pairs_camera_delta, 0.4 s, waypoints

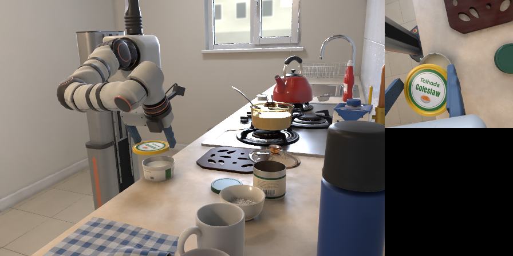R -59 38 883, 22 71 67, 93 6 -36, 95. Camera 370, -4 -97 -26

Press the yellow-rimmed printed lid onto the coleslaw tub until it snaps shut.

position x=+7 y=+11 z=+20 rotation rx=-2.7 ry=-0.1 rz=+0.9 grip=-6
